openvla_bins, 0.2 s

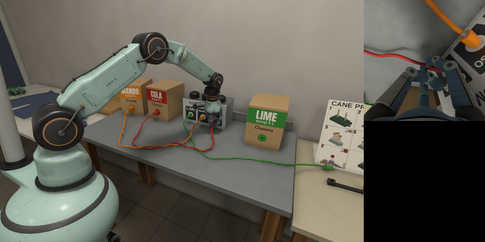R 166 15 1032, 9 83 55, 48 -52 71, 20, tips 0 28 100, 9 5 145, -14 6 149. Base. Camera 532, -2 -90 -44

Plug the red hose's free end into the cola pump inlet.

128 125 131 128 128 128 7 128 128 128 128 128 128 128 128 128 128 128 128
